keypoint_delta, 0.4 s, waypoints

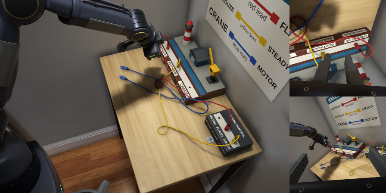R -23 409 73, 37 7 93, 87 34 -37, 110. L 36 605 642, 32 85 43, -20 -38 90, 25. Camera 1545, -2 81 58, 100 2 0

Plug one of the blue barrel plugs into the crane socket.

R500500500 L511498502407504509378511511
